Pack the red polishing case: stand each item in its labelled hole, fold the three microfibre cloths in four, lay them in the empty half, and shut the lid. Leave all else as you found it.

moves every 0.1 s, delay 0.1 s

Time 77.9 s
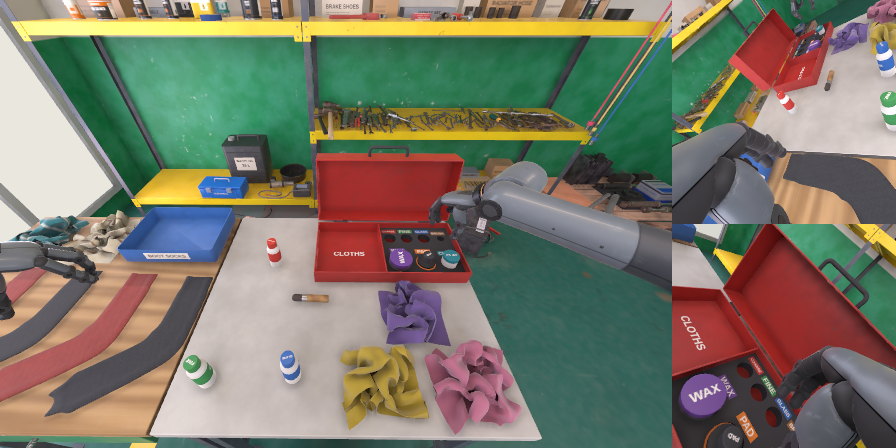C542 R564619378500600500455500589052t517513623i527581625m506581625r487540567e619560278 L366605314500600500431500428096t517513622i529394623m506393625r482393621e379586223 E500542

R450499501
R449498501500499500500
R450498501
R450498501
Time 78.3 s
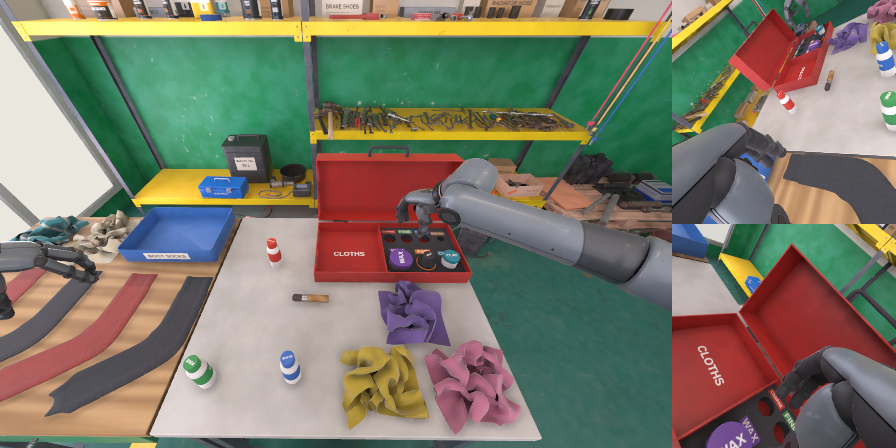C542 R542618378501600500454501589052t517513623i527581625m506581625r487540567e612566287 L366605314500600500431500428096t517513622i529394623m506393625r482393621e379586223 E500542

R450498501
R450498501500499501500
R450499500e474505523
R449498500501499500500
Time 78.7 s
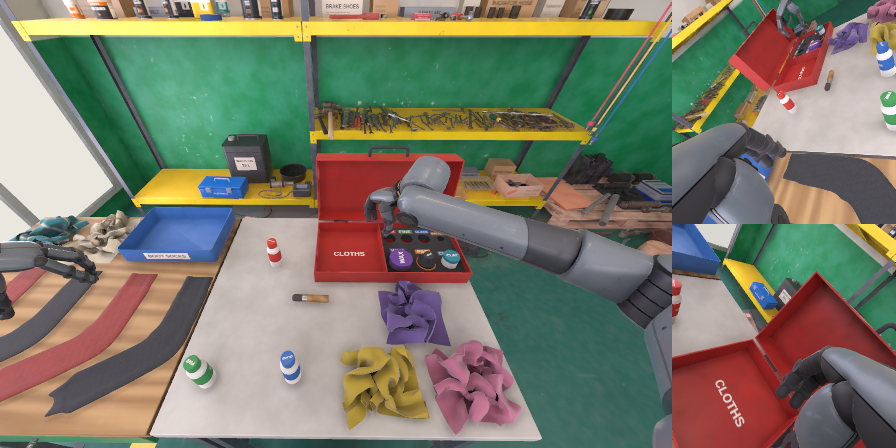C542 R517617377500600499454501589052t517513623i527581625m506581625r487540567e600570297 L366605314500600500431500428096t517513622i529394623m506393625r482393621e379586223 E500542

R450497501501499500500
R450498500
R450498500500499500500
R450498501
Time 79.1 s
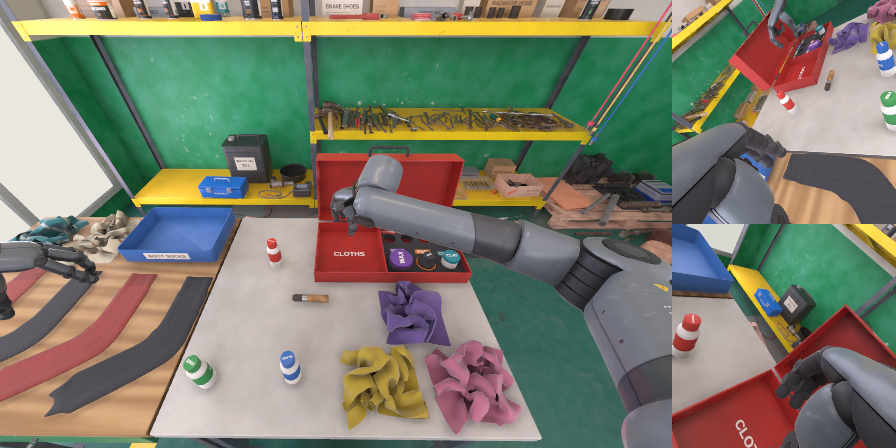C542 R494616377500600499452501588052t517513623i527581625m506581625r487540567e585572306 L366605314500600500431500428096t517513622i529394623m506393625r482393621e379586223 E500542

R450498501
R450498500e460497514
R450498501
R450500503501499501500
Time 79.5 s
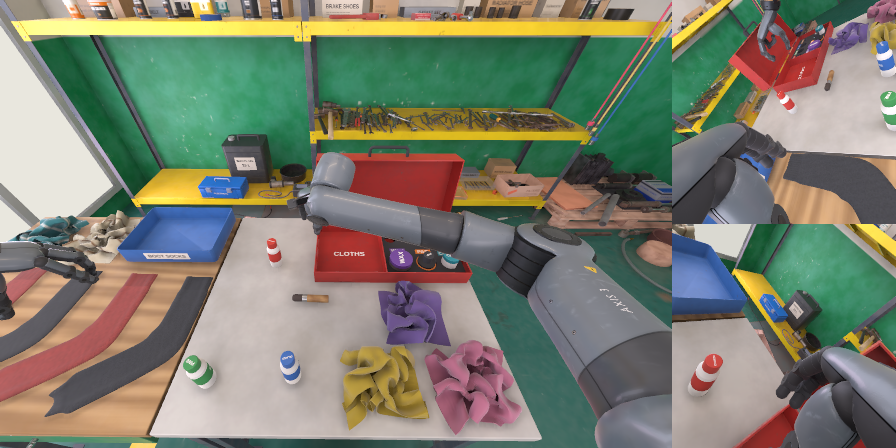C542 R472615377501600499452501588052t517513623i527581625m506581625r487540567e567572312 L366605314500600500431500428096t517513622i529394623m506393625r482393621e379586223 E500542

R450503505
R451505508
R458511508500500500500
R469520506
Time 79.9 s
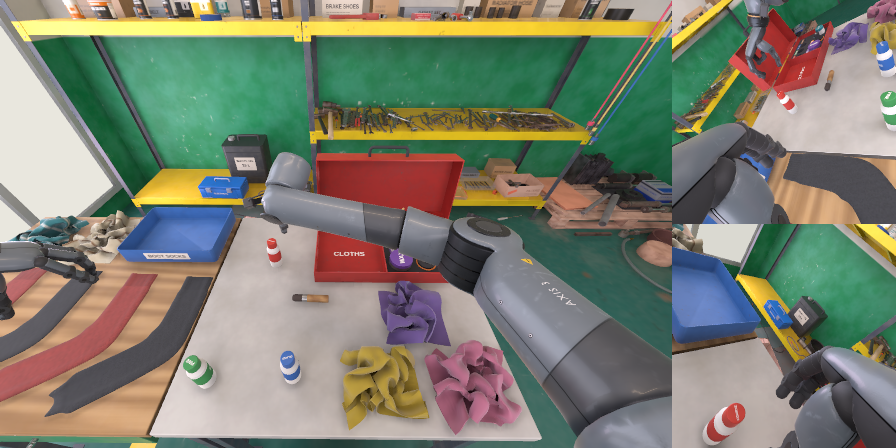C542 R454618379501600499451501587052t517513623i527581625m506581625r487540567e545571312 L366605314500600500431500428096t517513622i529394623m506393625r482393621e380586223 E500542

R482523504
R494518502
R500511501
hold
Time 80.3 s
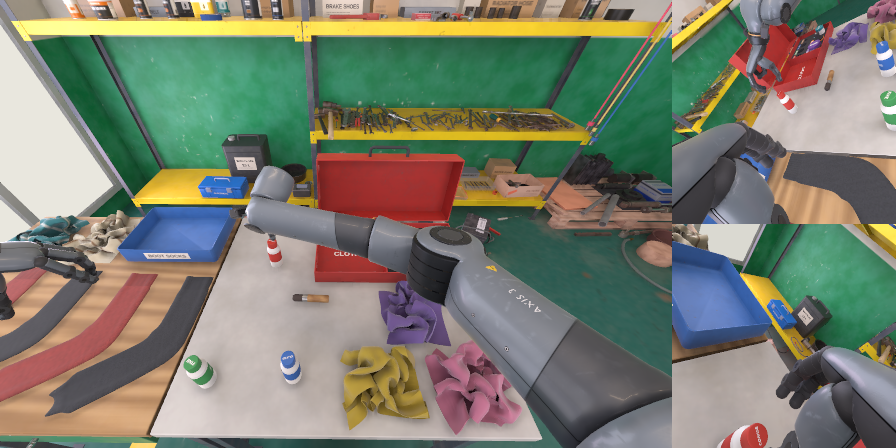C542 R449626380501600499451501587052t517513623i527581625m506581625r487540567e537574310 L366605314500600500431500428096t517513622i529394623m506393625r482393621e379586223 E500542

hold
hold
R500502500t500501500
R501505499t500506500i500497500m500497500r500500499
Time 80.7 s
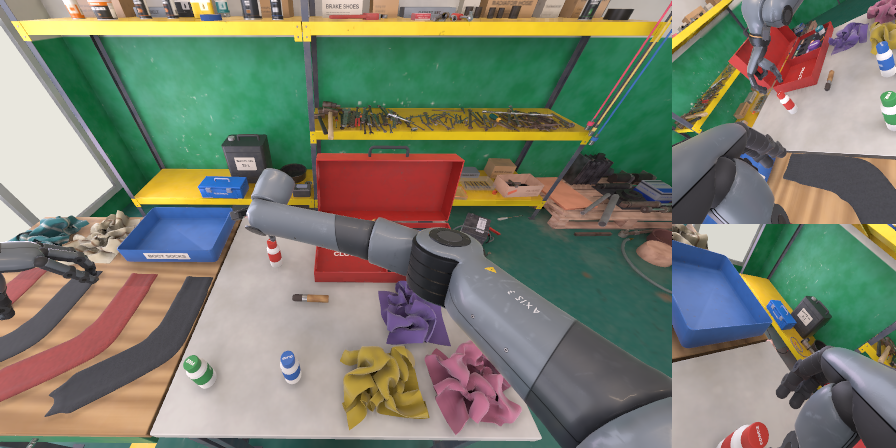C542 R449627380500600500451500587051t517513623i527581625m506581625r487540567e538574310 L366605314500600500431500428096t517513622i529394623m506393625r482393621e380586223 E500542

R501508499t500502500i500498500m500498500r500501500e501501500
R500511499t500504500i500498500m500498500r500501500e501502498
R500514498t500510499i500494499m500495499r500500498e500505498
R500516497t500502500i500498500m500499500r500499500
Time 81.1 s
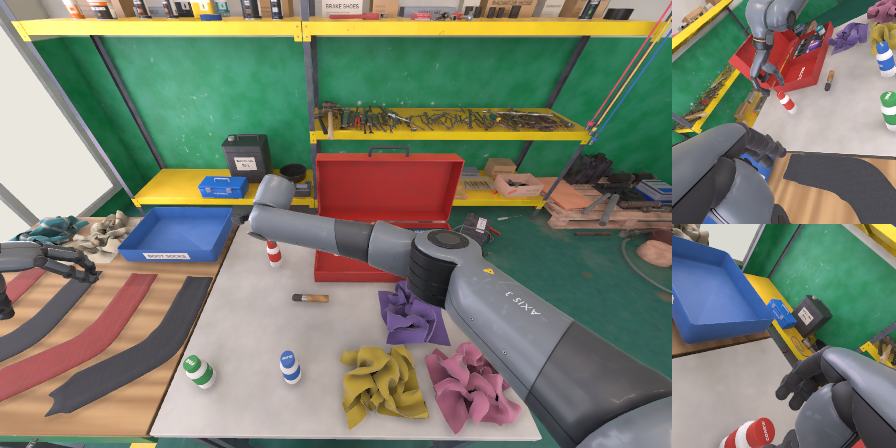C542 R449632379500600500451500587038t517521623i526576624m506576624r487541565e537575309 L366605314500600500431500428096t517513622i529394623m506393625r482393621e379586223 E500542

R500515498501499500500t500498500m500499500
R500512499
R501509499
R501506499
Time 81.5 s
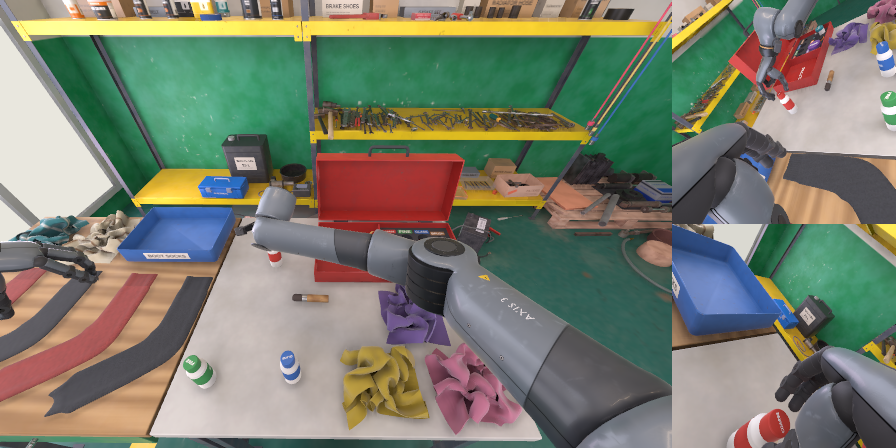C542 R449637379500600500451500587043t517517623i526577625m506577624r487540566e537578308 L366604314500600500431500428096t517513622i529394623m506393625r482393621e379586223 E500542

hold
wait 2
Rt500505500i499494500m500495500
Rt500511500i499489500m500489500
Rt500511500i499488500m500488500
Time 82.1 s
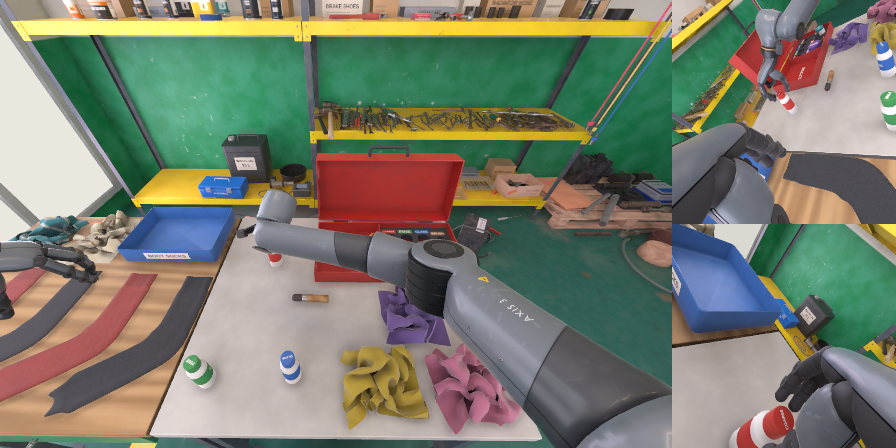C542 R449637379500600500451500587033t517521623i526571625m506572624r487540566e537578308 L366604314500600500431500428096t517513622i529394623m506393625r482393621e379586223 E500542

Rt500510500i499494500m500489500
Rt500503500i499494500m500495500
Rt500501499i500497499m500499499
Rt501508497i500494498m500497498r500501498
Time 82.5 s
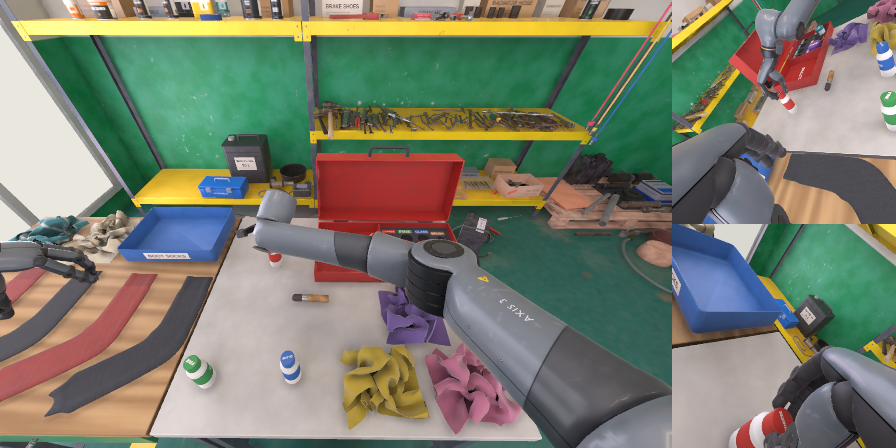C542 R449637379500600501451500587022t517526624i525565625m506564625r487540566e537578308 L366605314500600500431500428096t517513622i529394623m506393625r482393621e379586223 E500542

Rt502516495i499492497m500494497r500500497
Rt502518495i499491497m500493497r500500497
Ri499490497m500492497r500500497
Rr500500497
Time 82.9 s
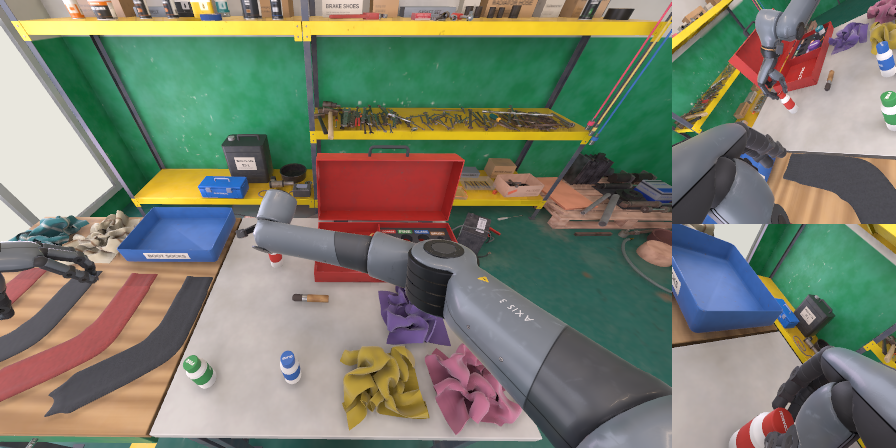C542 R449637379500600500451500587019t517528623i525564625m506564624r487540563e537578308 L366605314500600500431500428096t517513622i529394623m506393625r482393621e379586223 E500542

Rr500500497
Rr500500497
hold
Rr500501498
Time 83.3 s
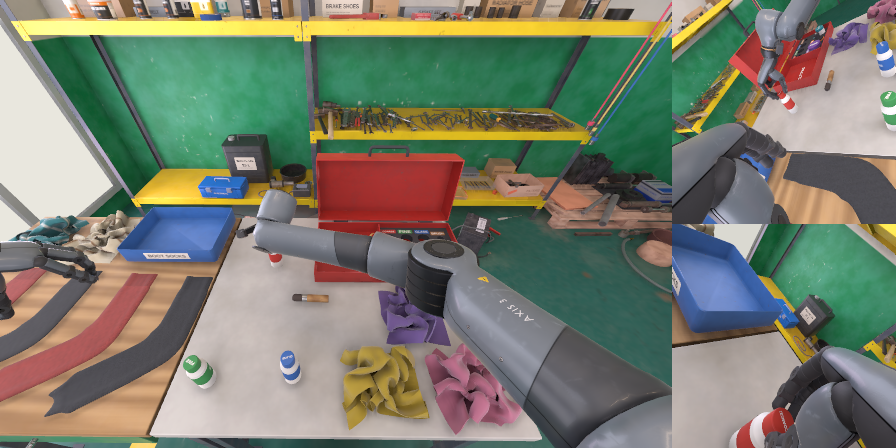C542 R449637379500600500451500587019t517528623i525564625m506563624r487540559e537578308 L366605314500600500431500428096t517513622i529394623m506393625r482393621e379586223 E500542

hold
hold
R500499499r500501499
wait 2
R500499500
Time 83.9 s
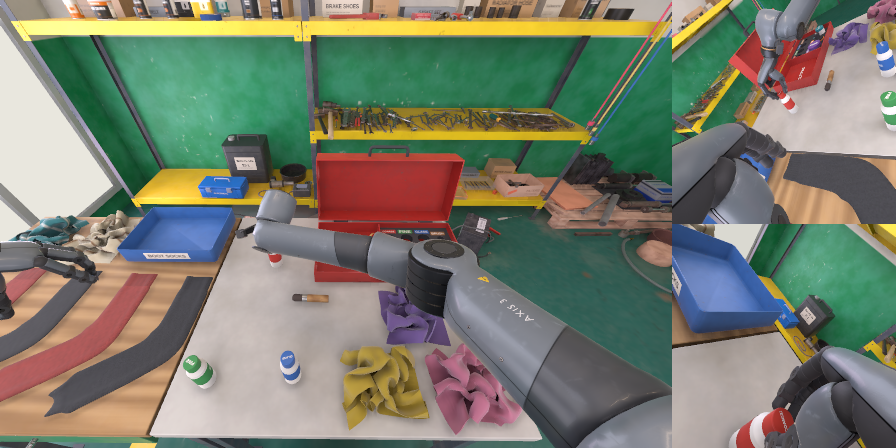C542 R449637379500600500451500587019t517528623i525564625m506563624r487542557e537578308 L366605314500600500431500428096t517513622i529394623m506393625r482393621e379586223 E500542

hold
hold
R500495500
R500489499
R501479499
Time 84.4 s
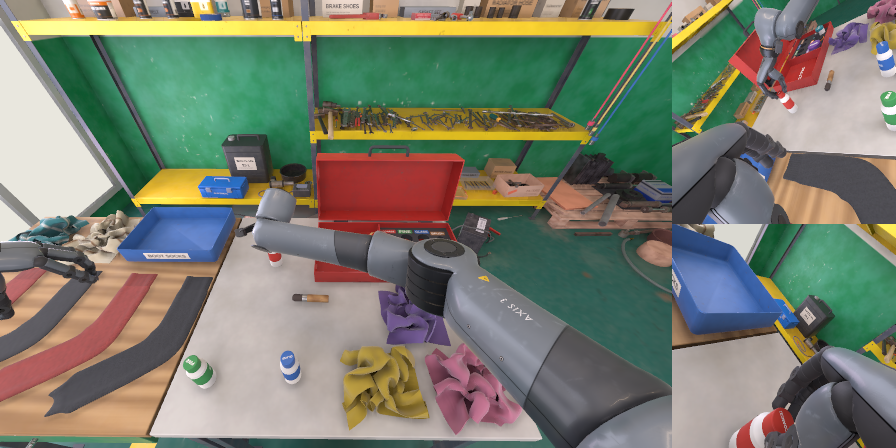C542 R449635379500600501451500587019t517528623i525564625m506563624r487542557e538577309 L366605314500600500431500428096t517513622i529394623m506393625r482393621e379586223 E500542

R501469500
R502462500499501501500
R506460501e509480508
R518469504499501500500e518484507
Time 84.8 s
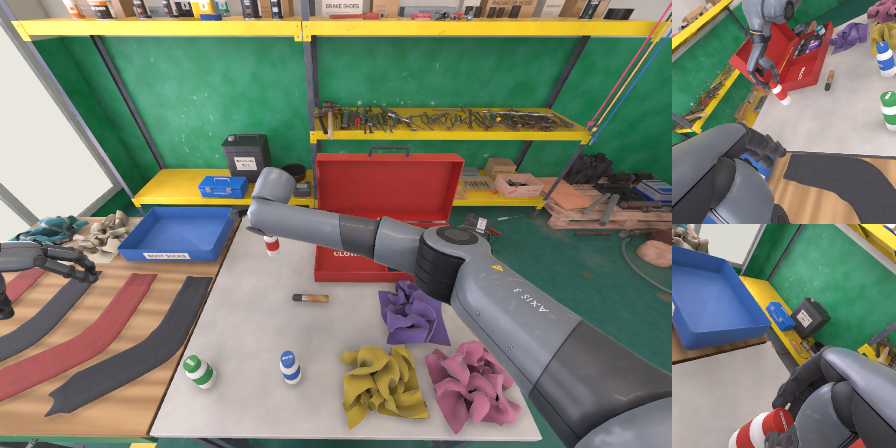C542 R450620379499600500452500587019t517528623i525564625m506563624r487542557e541571311 L366605314500600500431500428096t517513622i529394623m506393625r482393621e380586223 E500542

R531479507500502500500
R540491509500503500500
R543497510500503500500
R543500509499503500500
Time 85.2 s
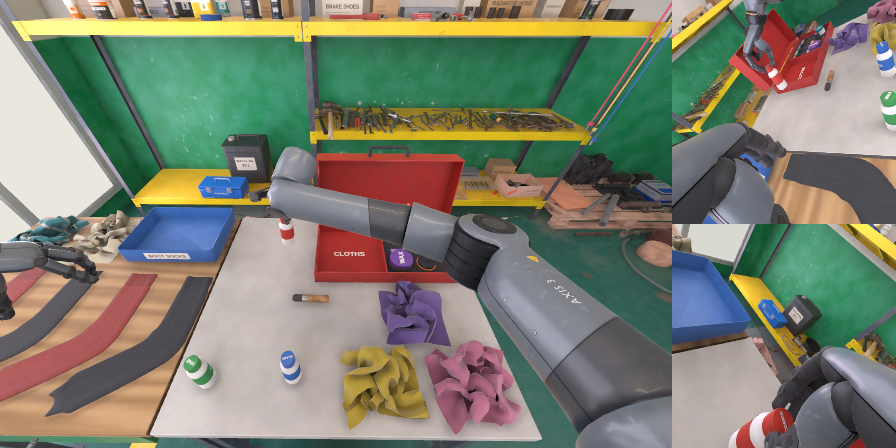C542 R466615383499600500455499589019t517528623i525564625m506563624r487542557e555570313 L366605314500600500431500428096t517513622i529394623m506393625r482393621e379586222 E500542

R542500509499503499500
R541499509500503500500
R542499510500503500500e530498495
R543500510e528496495
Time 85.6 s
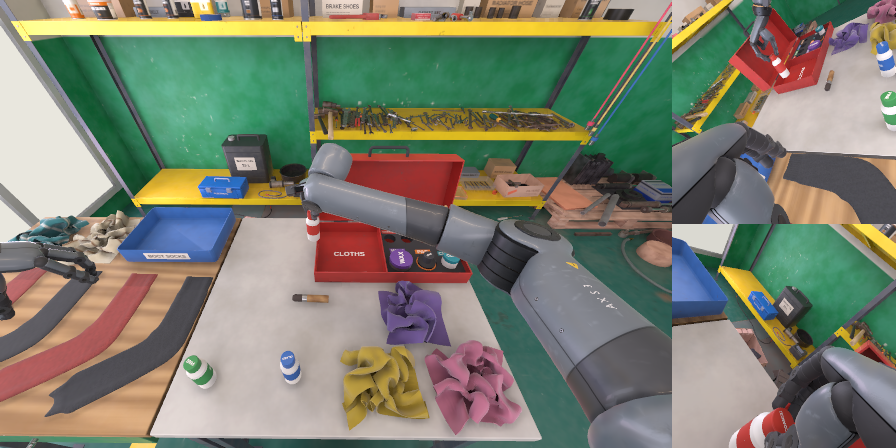C542 R484615388499600500459500591019t517528623i525564625m506563624r487542557e569571312 L366605314500600500431500428096t517513622i529394623m506393625r482393621e380586223 E500542

R543500510500502500500e526498494
R543500509500503500500e525499493
R543499509499504500500
R542499509499503500500
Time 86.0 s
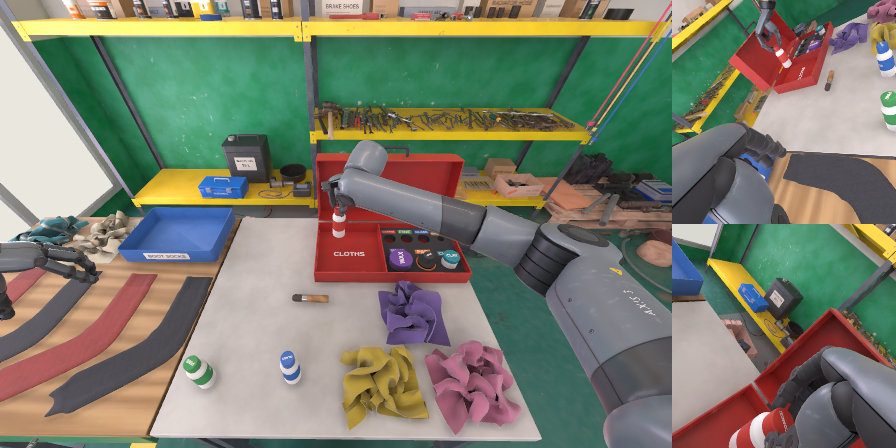C542 R503615393499600500463500593019t517528623i525564625m506563624r487542557e580570309 L366605314500600500431500428096t517513622i529394623m506393625r482393621e379586223 E500542

R542500509500503499500
R542500510500503499500
R542500509500503500500
R542499509500503500500e518494491
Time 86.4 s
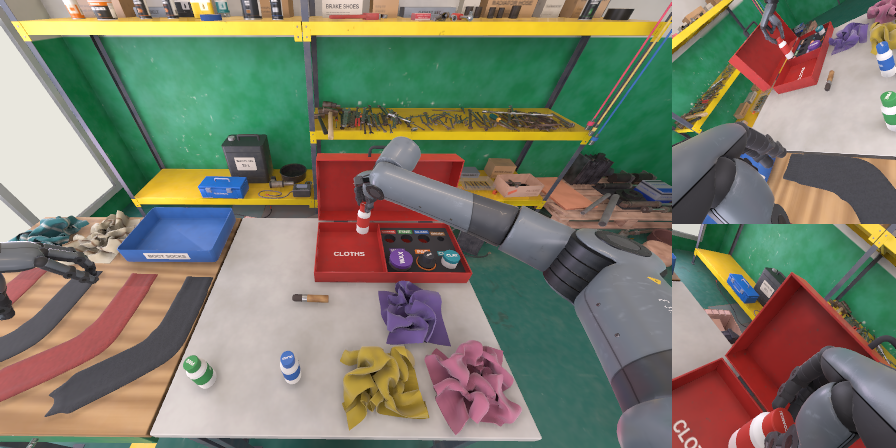C542 R522615397500600499467500595019t517528623i525564625m506563624r487542557e589570305 L366605314500600500431500428096t517513622i529394623m506393625r482393621e379586222 E500542

R542501509500503500500
R541506509500503500500
R537513508500503500500
R523521506
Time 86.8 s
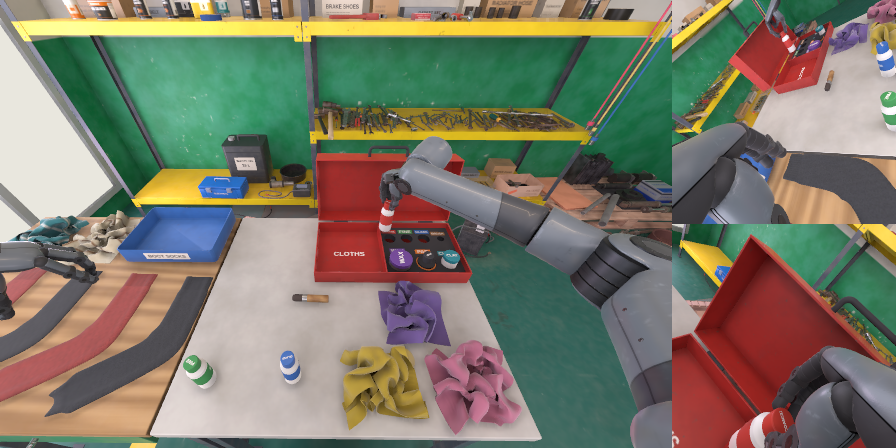C542 R539618402499600499472500596019t517528623i525564625m506563624r487542557e594569302 L366605314500600500431500428096t517513622i529394623m506393625r482393621e379586223 E500542

R510527503
R502522500
R501513499
R499505499
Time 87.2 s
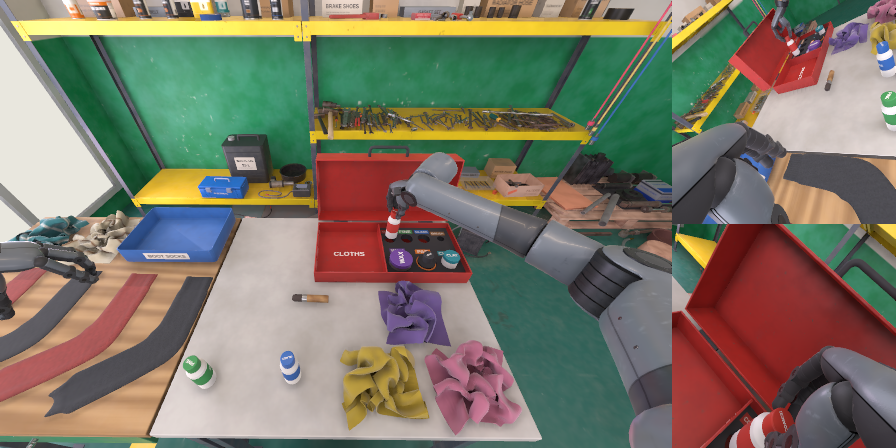C542 R542628403499600499472500596019t517528623i525564625m506563624r487542557e594573301 L366605314500600500431500428096t517513622i529394623m506393625r482393621e379586222 E500542

hold
R500500500
hold
hold
R500500500
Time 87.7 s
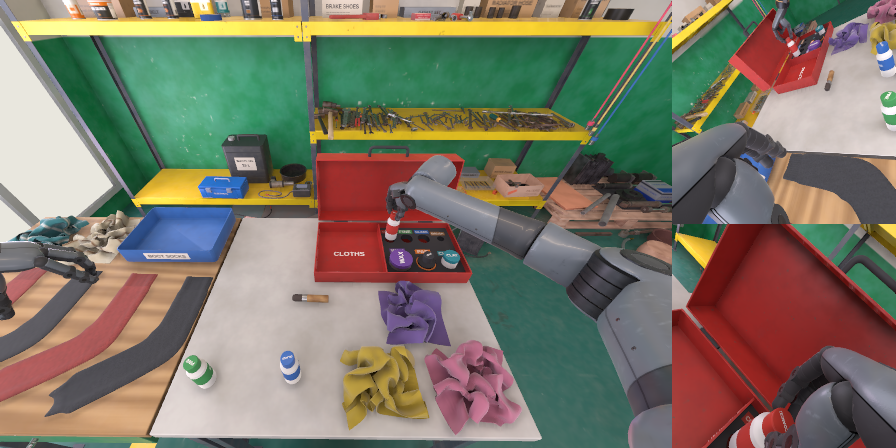C542 R542628403500600499472500596019t517528623i525564625m506563624r487542557e594574301 L366605314500600500431500428096t517513622i529394623m506393625r482393621e379586222 E500542

R500501501
R500504501501500499500
R500507502
R500508501
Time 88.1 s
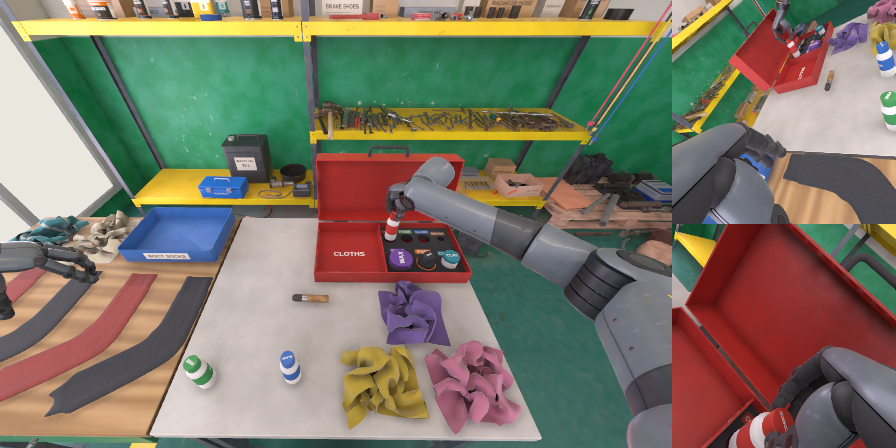C542 R542630403500600500472500596019t517528623i525564625m506563624r487542557e593575301 L366605314500600500431500428096t517513622i529394623m506393625r482393621e379586223 E500542

R500507501
R500505500
R500503500
hold
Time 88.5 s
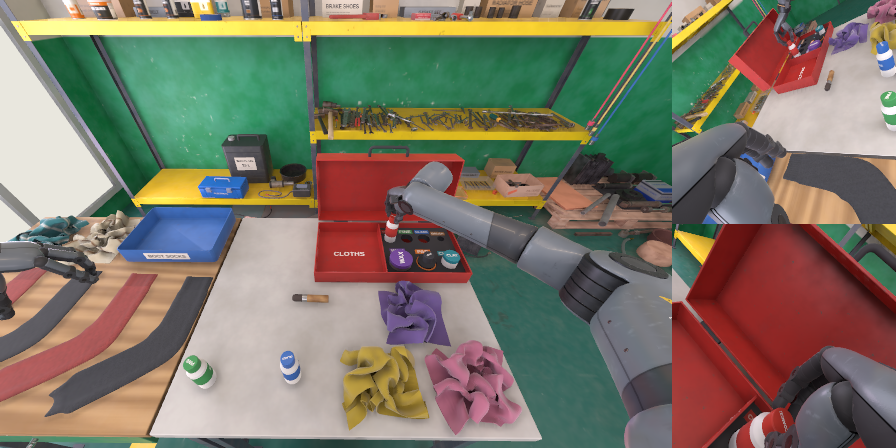C542 R542632404500600500472500596019t517528623i525564625m506563624r487542557e592576301 L366605314500600500431500428096t517513622i529394623m506393625r482393621e379586223 E500542

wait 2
R500500499
R500502499
R501505500
R500507500
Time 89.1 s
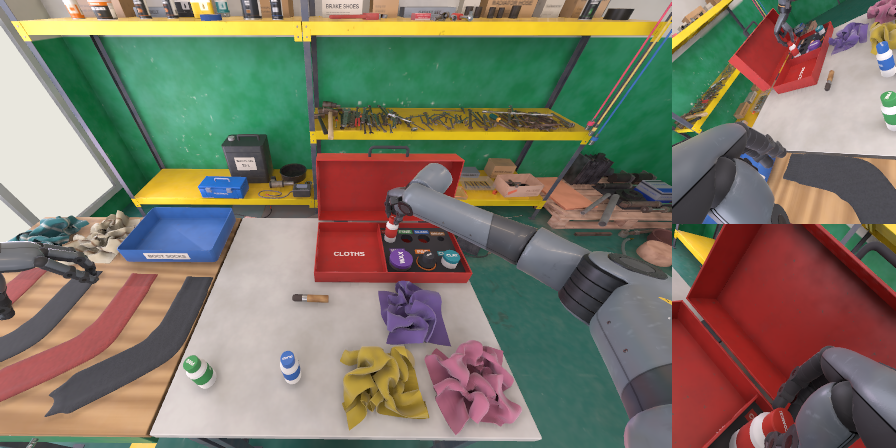C542 R542633404500600500472500596019t517528623i525564625m506563624r487542557e592576301 L366605314500600500431500428096t517513622i529394623m506393625r482393621e379586223 E500542

R500507500
R500506500
R500505500
R500503500
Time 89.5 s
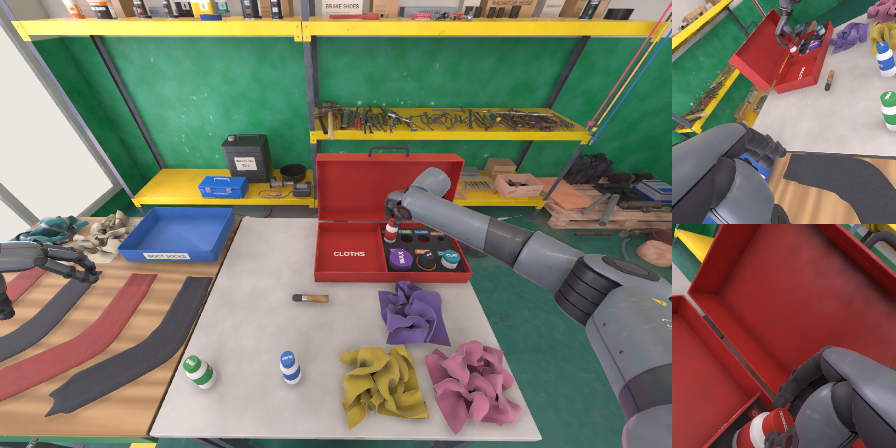C542 R542636404500600500472500596019t517528623i525564625m506563624r487542557e591578301 L366605314500600500431500428096t517513622i529394623m506393625r482393621e379586222 E500542

R501503499
hold
hold
Rt501513497i499493498m500495498r500501499
Rt500504499i500497499m500498499r500501500
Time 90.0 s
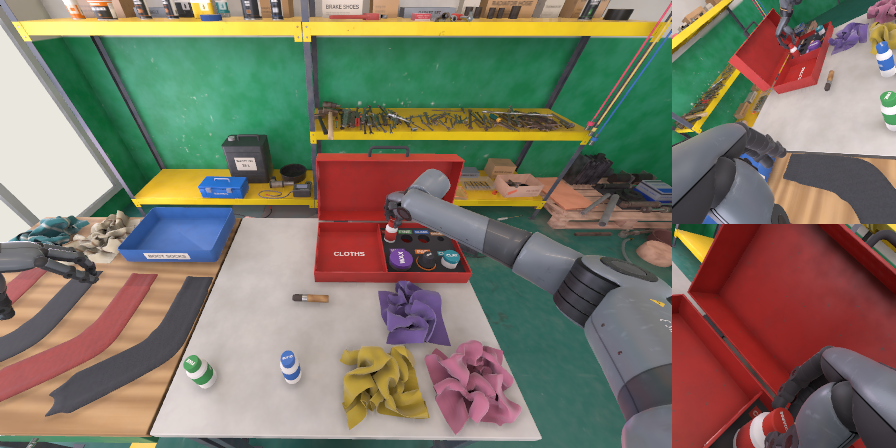C542 R542637404500600501472499596019t517528623i525564625m506563624r486543557e591578301 L366605314500600500431500428096t517513622i529394623m506393625r482393621e379586223 E500542

Rt500499500i500501500m500501500r500499500
Rt500499500i500501500m500501500r500499501
Rt500498500i500502500m500502500
Rt500498500i500502500m500502500
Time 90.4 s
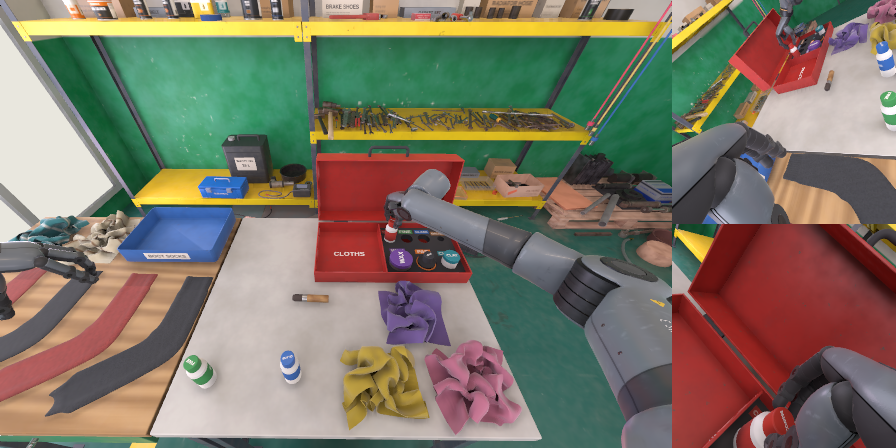C542 R542637404500600500472500596024t516525623i525567625m506566624r487542557e591578301 L366605314500600500431500428096t517513622i529394623m506393625r482393621e379586223 E500542

Rt500494500i501507500m500507500r500500501
Rt500492500i501509500m500510500r500499505
Rr500498506
Rr500499506
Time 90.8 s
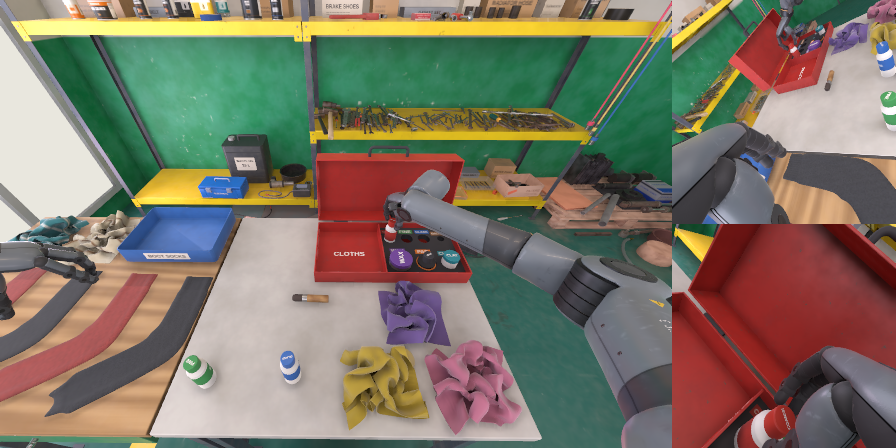C542 R542637404500600500472500596041t516518623i526575625m506575624r487540563e591578301 L366605314500600500431500428096t517513622i529394623m506393625r482393621e379586223 E500542

Rt500499501r500500504
Rr500500503
hold
hold
R500494500
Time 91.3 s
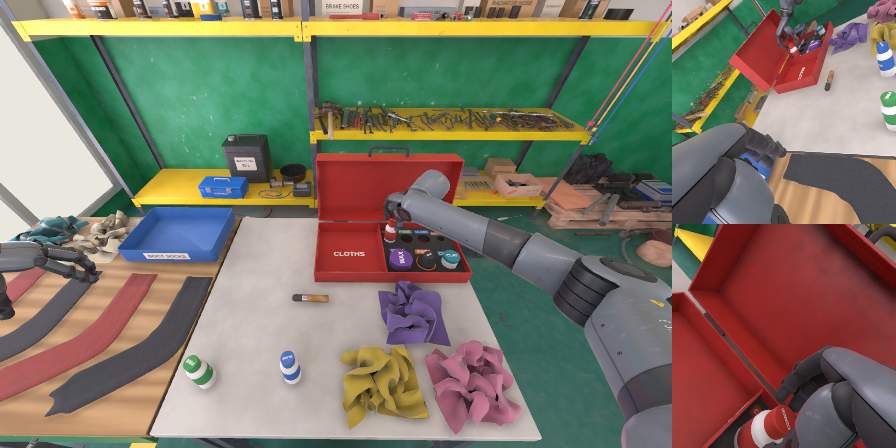C542 R542637404500600500472500596042t516518624i526576625m506576624r487540566e591578301 L366605314500600500431500428096t517513622i529394623m506393625r482393621e379586223 E500542

R500488500e503491501
R500477500
R498467499
R492462494500499501500
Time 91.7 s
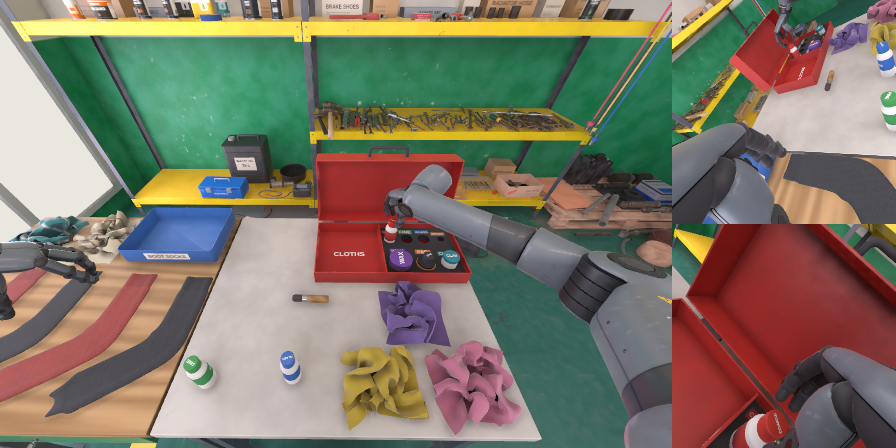C542 R542630404500600501472499596042t516518624i526576625m506576624r487540566e593574301 L366605314500600500431500428096t517513622i529394623m506393625r482393621e379586222 E500542

R485462488499497501500
R475475479499495500500
R467490472500493500500
R464498470500493500500
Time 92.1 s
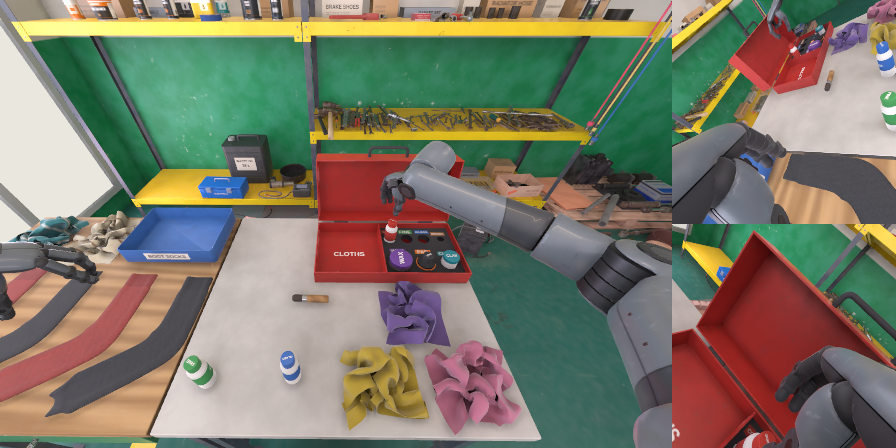C542 R533617396500600500466500594042t516518624i526576625m506576624r487540566e596570300 L366605314500600500431500428096t517513622i529394623m506393625r482393621e379586223 E500542

R464499470499493500500e502499499
R462500469499492500500
R462499469500492500500
R463500468500493500500
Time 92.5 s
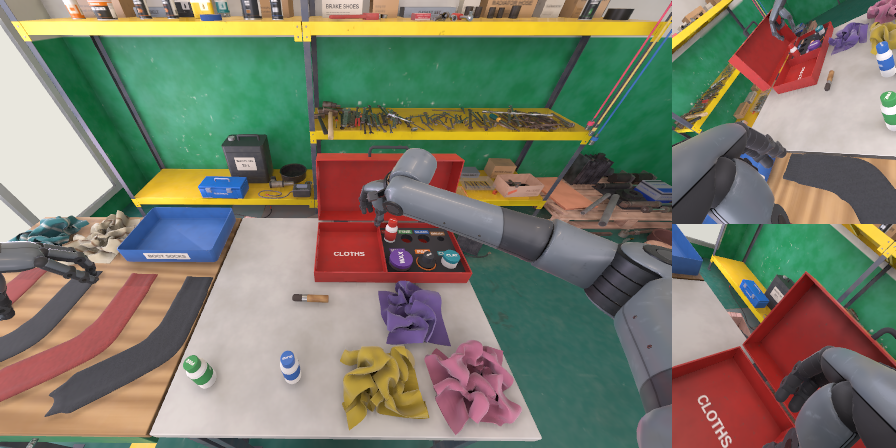C542 R515616380500600500455500589042t516518624i526576625m506576624r487540566e597571300 L366605314500600500431500428096t517513622i529394623m506393625r482393621e379586223 E500542

R463499469500493500500
R463499469499492500500
R462500469499492500500
R463500469500493500500
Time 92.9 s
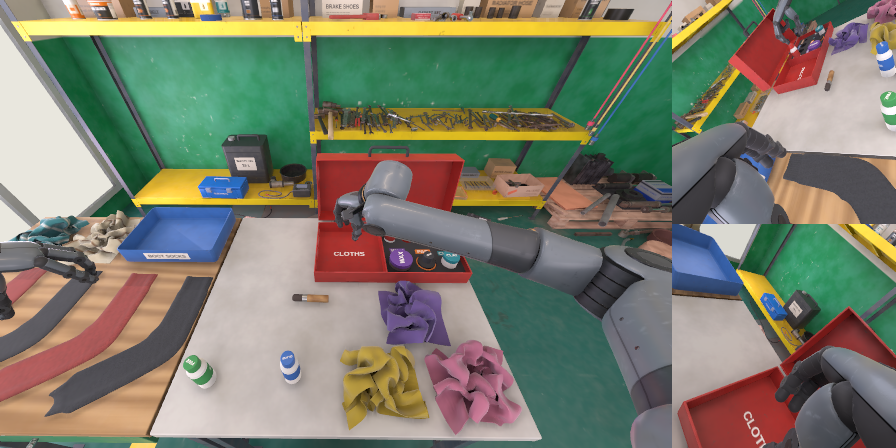C542 R501616368500600500446500584042t516518624i526576625m506576624r487540566e593573302 L366605314500600500431500428096t517513622i529394623m506393625r482393621e379586223 E500542

R463499468500493500500e487502507
R463499468500492500500
R463499469499492500500
R463499469499493500500
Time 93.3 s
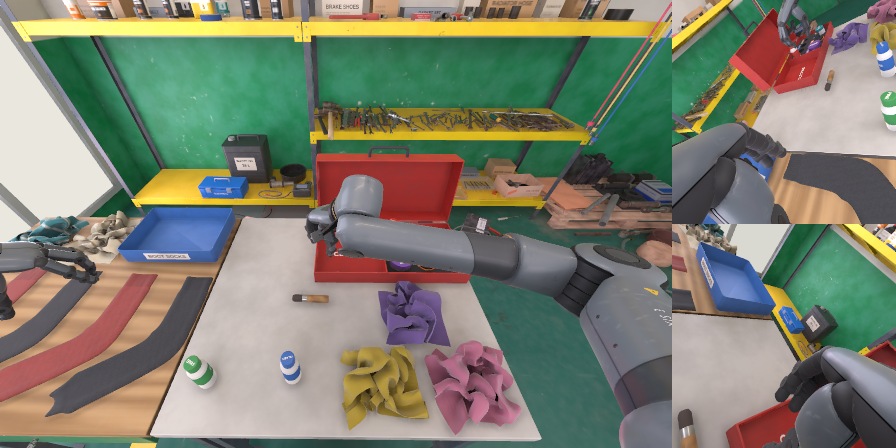C542 R483616351500600500436500577042t516518624i526576625m506576624r487540566e586575305 L366605314500600500431500428096t517513622i529394623m506393625r482393621e379586223 E500542

R463499469500493500500
R463500469500492500500
R463499469500492500500
R463499469500493501500e474501508
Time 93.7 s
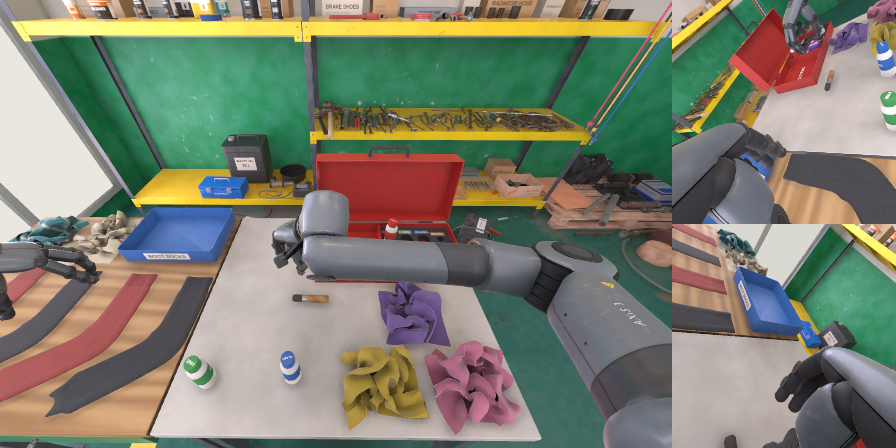C542 R469616339500600500428500570042t516518624i526576625m506576624r487540566e575578308 L366605314500600500431500428096t517513622i529394623m506393625r482393621e379586223 E500542

R463499469500493501500
R463499469500492500500
R463499468500492500500
R464500468500493500500
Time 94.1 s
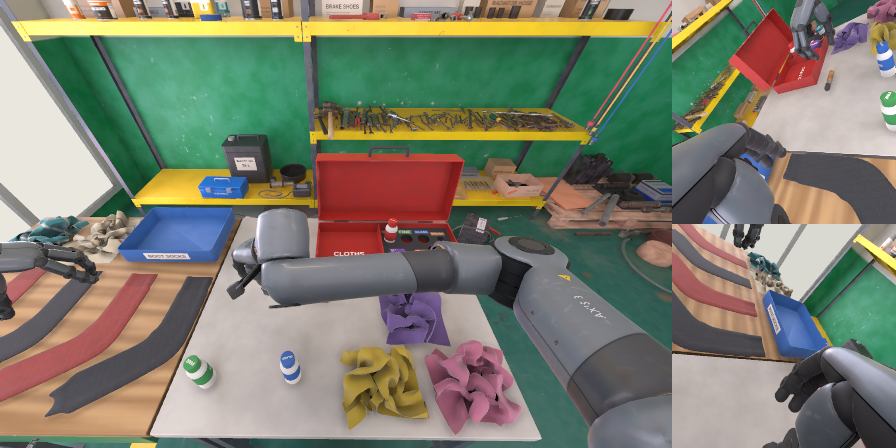C542 R453615324500600500421500561042t516518624i526576625m506576624r487540566e561578311 L366605314500600500431500428096t517513622i529394623m506393625r482393621e379586223 E500542

R465501468500493500500
R465502466500493501500
R466503465500494501500
R468507464500494500500e468499497
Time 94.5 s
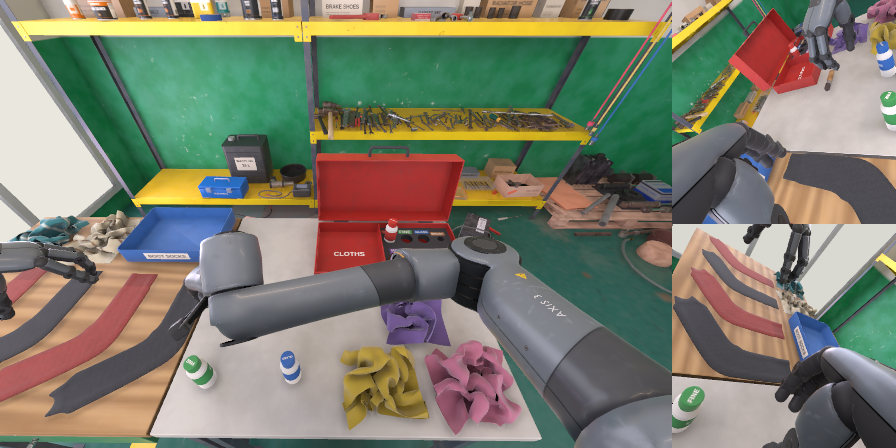C542 R438616309500600500415500552042t516518624i526576625m506576624r487540566e547579310 L366605314500600500431500428096t517513622i529394623m506393625r482393621e379586223 E500542

R471512467500494500500
R479520477499495501500
R489527487
R496524495500499501500
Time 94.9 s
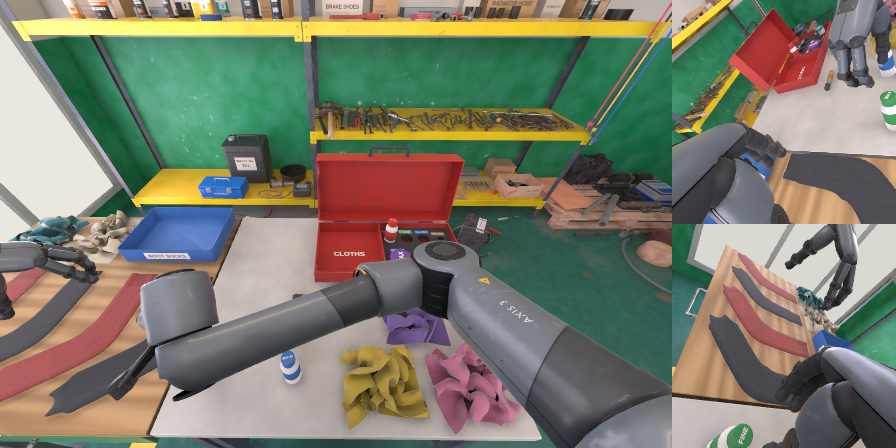C542 R427624296500600500411500545042t516518624i526576625m506576624r487540566e538581307 L366605314500600500431500428096t517513622i529394623m506393625r482393621e380586223 E500542

R500515499
R501507500500500500500
hold
R500500500
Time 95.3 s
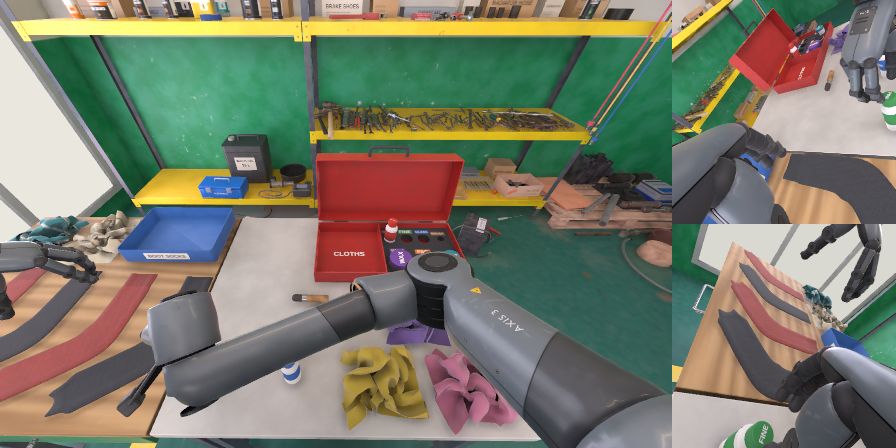C542 R426628296500600500411500545042t516518624i526576625m506576624r487540566e537583306 L366605314500600500431500428096t517513622i529394623m506393625r482393621e379586223 E500542

hold
hold
R501502500
R501505500
R501509499
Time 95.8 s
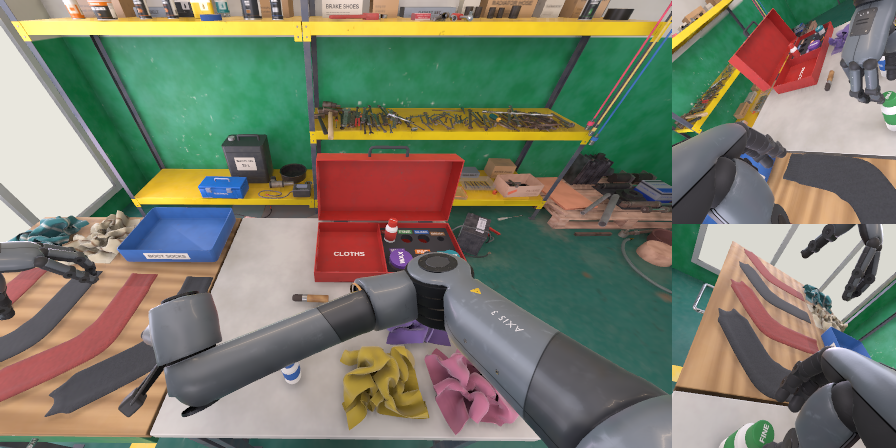C542 R427630296500600500411500545042t516518624i526576625m506576624r487540566e538584306 L366605314500600500431500428096t517513622i529394623m506393625r482393621e379586223 E500542

R501513499
R501515499
R502514499
R501511499
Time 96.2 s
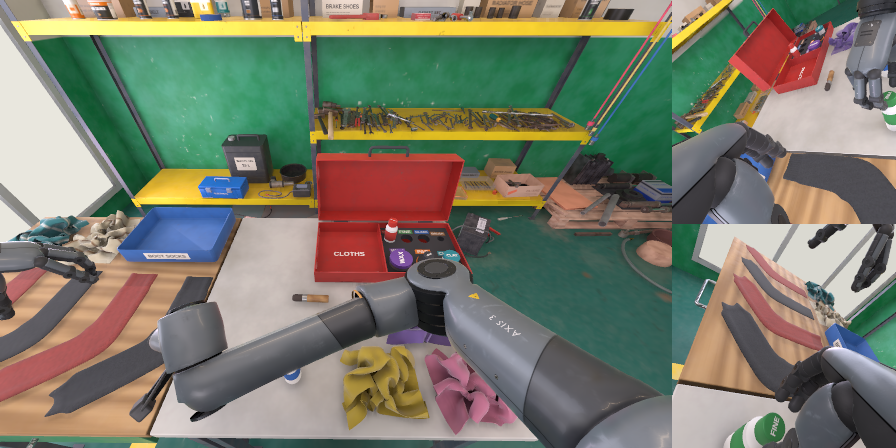C542 R427635295500600500411500545042t516518624i526576625m506576624r487540566e538586305 L366605314500600500431500428096t517513622i529394623m506393625r482393621e379586223 E500542

R501507500
hold
hold
R500500499
hold
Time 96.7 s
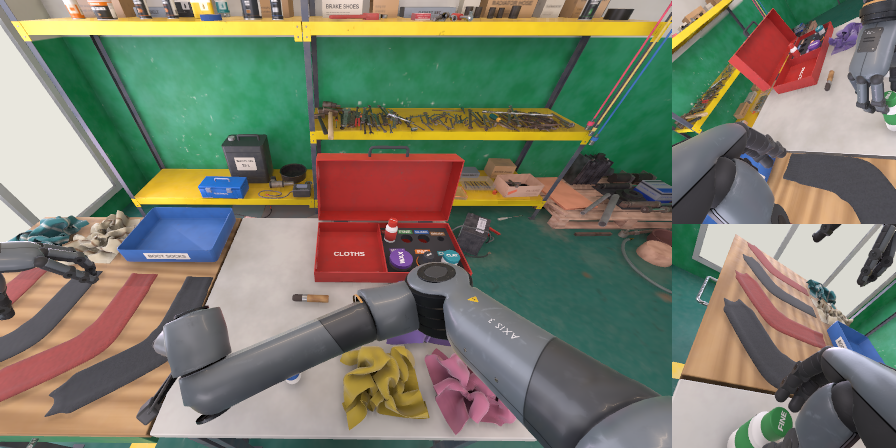C542 R427637295500600500411500545042t516518624i526576625m506576624r487540566e539587305 L366605314500600500431500428096t517513622i529394623m506393625r482393621e379586223 E500542

hold
hold
Rt500507500i499494500m500495501
Rt500512500i499489500m500490501
Rt500513500i499488500m500488500
